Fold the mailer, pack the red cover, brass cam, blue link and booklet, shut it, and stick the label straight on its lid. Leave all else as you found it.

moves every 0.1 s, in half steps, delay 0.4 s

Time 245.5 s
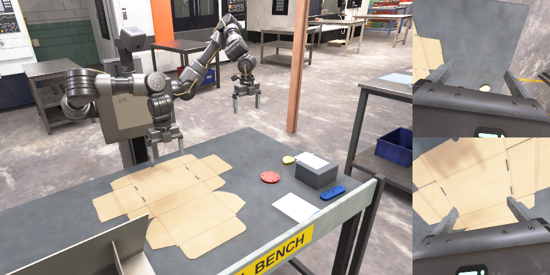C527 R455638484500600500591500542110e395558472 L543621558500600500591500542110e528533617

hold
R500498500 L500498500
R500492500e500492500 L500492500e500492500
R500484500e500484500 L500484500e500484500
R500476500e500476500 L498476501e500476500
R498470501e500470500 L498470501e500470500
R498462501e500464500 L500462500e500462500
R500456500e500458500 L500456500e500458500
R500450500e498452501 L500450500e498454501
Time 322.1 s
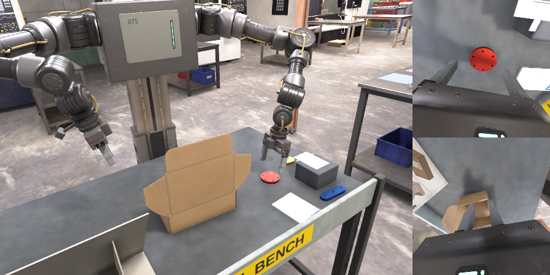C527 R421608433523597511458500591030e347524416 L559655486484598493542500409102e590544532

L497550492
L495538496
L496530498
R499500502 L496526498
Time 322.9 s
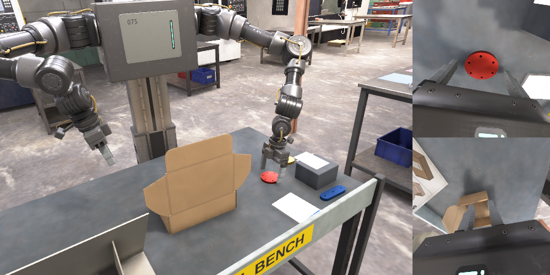C527 R421608433524597511458500591030e347524416 L558665484484598493542500409102e587551527

L500500500500500500460
L499500502500500500460
hold
L500500500500500500460
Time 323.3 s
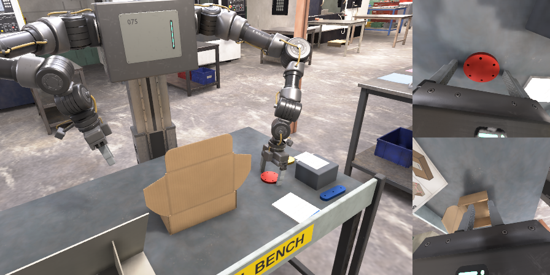C527 R421608433524597511458500591030e347524417 L558668484484598492542500409102e586553527

L500500500500500500460
L500496500500500500490
L500476500500500500490
L500452500500500500490
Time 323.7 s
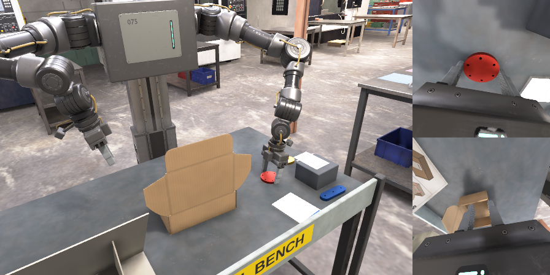C527 R421608433524597511458500591030e347524416 L558668484484598492542500409075e586553527

L503428499
L500412500
L499400502e523436517
L499404502e519438515
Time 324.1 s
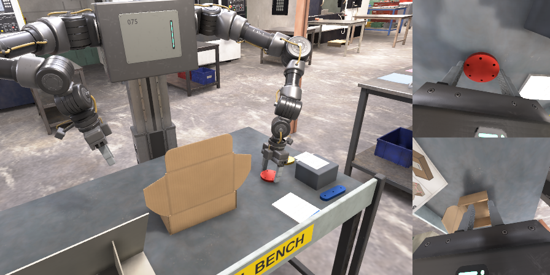C527 R421608433524597511458500591030e347524416 L558665484484598492542500409074e586552527

L500438500
L500478500
hold
hold
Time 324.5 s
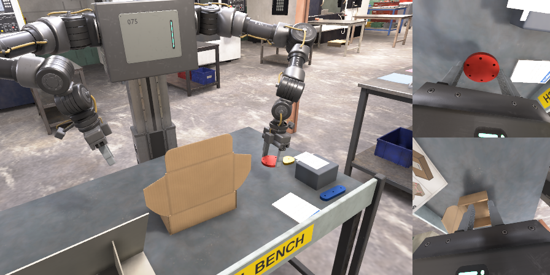C527 R421608433524597511458500591030e347524417 L558645484484598492542499409074e591540531

R504500482500496500500 L455496477
R506500468500494500500 L408492456
R503502473 L387488444e463514408
R500502487500498500500 L388488442500498500500e455512405
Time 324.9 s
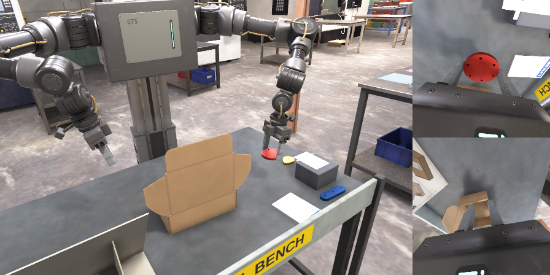C527 R421608433524597511458500591030e347524417 L558640484484598493542500409074e593535533

L391490446e448512406
L392490449e439514406
L392490449e432512408
R499500502 L391492446e424512411
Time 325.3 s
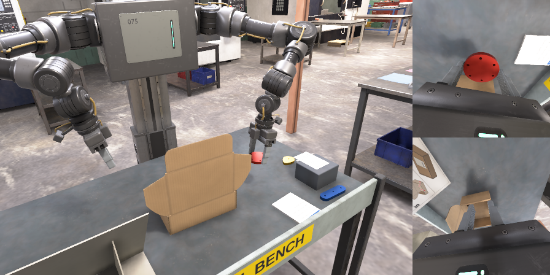C527 R422608429523597511455500589030e348524416 L543639477484598492542500409074e588538521

L390496443500498500500e416512414
L391498446
L390498448
L392498448
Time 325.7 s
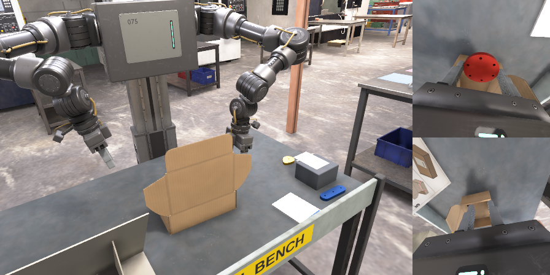C527 R422608428523597511455500589030e348524416 L520637465484598492543500410074e576540501

L393502449500498500500
L396506448e396510448
L410516452e405512461
L430530460e420522477
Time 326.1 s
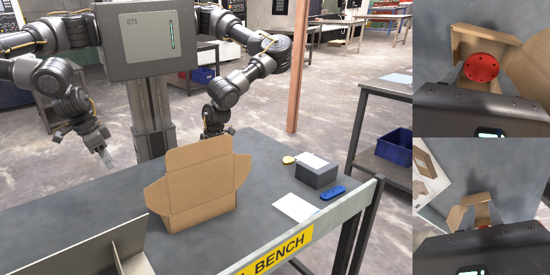C527 R422609428523597512455500589030e348524416 L496637453484598492544500410074e557543484

L457550469e439530490
L479568477497498501500
L498578486
L507580490
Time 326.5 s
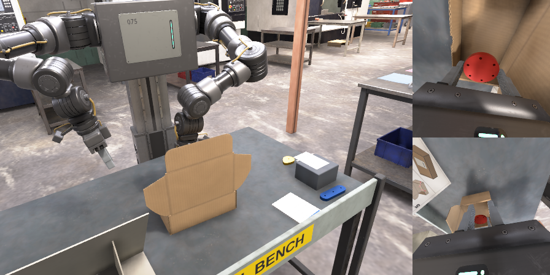C527 R422608428523597511455500589030e348524416 L475639442485599493545501411074e535546473

L508566493
L506552496
L503540499
L502532501
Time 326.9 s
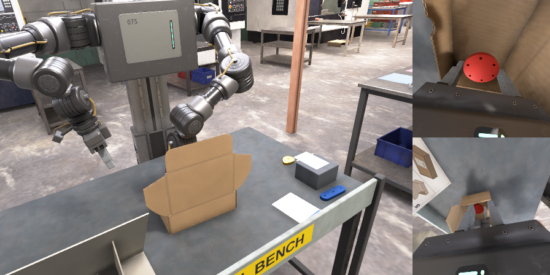C527 R422608428523597511455500589030e348524416 L468652437484598492546500411074e524555472

L504518502
L502508501500500500514
L502502501500500500512
hold
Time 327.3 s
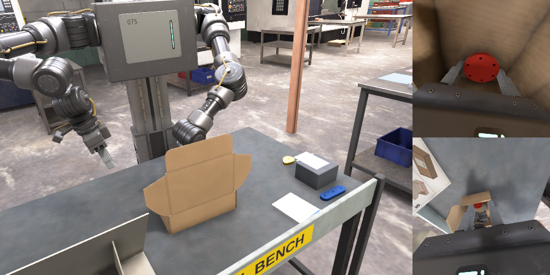C527 R422608428523597511455500589030e348524416 L469665435484598492546500411074e519562475

L500498500
hold
hold
L502496501
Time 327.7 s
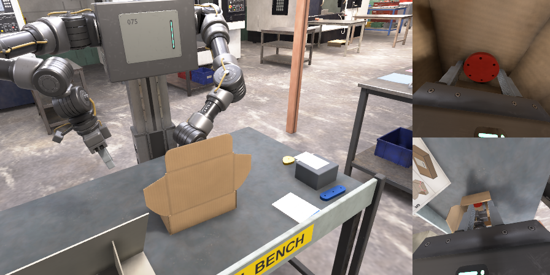C527 R422608428523597511455500589030e348524416 L469667436484598492545500411078e518564475

L501472503
L498442504e526460486
L496414509
L498396514500500500490
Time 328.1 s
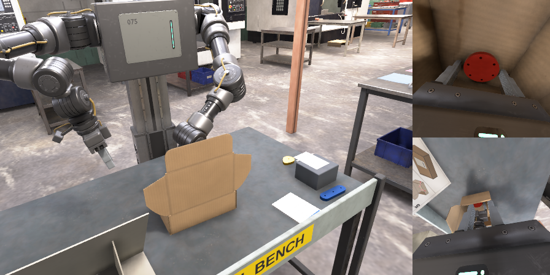C527 R422608428523597511455500589030e348524416 L469667436484598492545500411086e518564475

L511402525
L529420533501498498500
L557446548503496499500e577464515
L584472558502494501500e595478532
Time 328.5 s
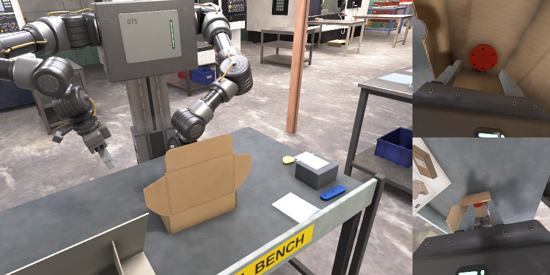C527 R422608428523597511455500589030e348524416 L469653437484598491546500411086e523557473

L601490568502492501500e607488549
L608496571502490501500
L610498572502490501500
L610500572500492500500
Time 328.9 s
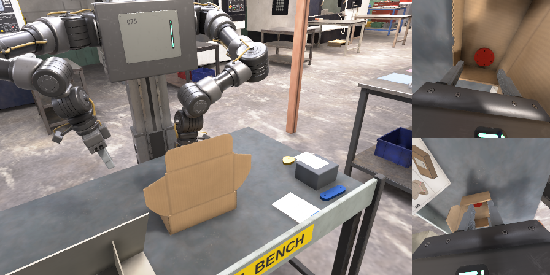C527 R422608428523597512455500589030e348524416 L477638445485598491548499412076e536547473

L606500570500492500500
L608500571502492501500e589482593
L610500572502492501500
L606500570500490500500
